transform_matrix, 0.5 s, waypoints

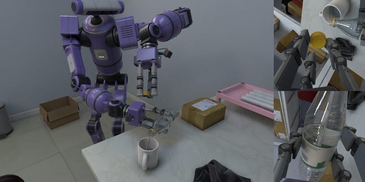R 621 440 130, 29 96 0, 1 -1 -100, 56. L 665 368 280, 61 5 -79, -78 24 -58, 29. Camera 1305 401 569, -91 -11 -41, -12 99 0
right matrix: 0.958 0.009 0.287 0.621 -0.287 -0.008 0.958 0.440 0.011 -1.000 -0.005 0.130; gripper: 0.056
left matrix: -0.159 -0.778 0.608 0.665 -0.971 0.235 0.046 0.368 -0.179 -0.583 -0.793 0.280; gripper: 0.029

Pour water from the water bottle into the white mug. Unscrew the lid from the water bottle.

right matrix: 0.958 -0.017 0.287 0.621 -0.287 0.008 0.958 0.440 -0.018 -1.000 0.003 0.134; gripper: 0.052
left matrix: -0.159 -0.778 0.608 0.665 -0.971 0.235 0.046 0.368 -0.179 -0.583 -0.792 0.280; gripper: 0.021
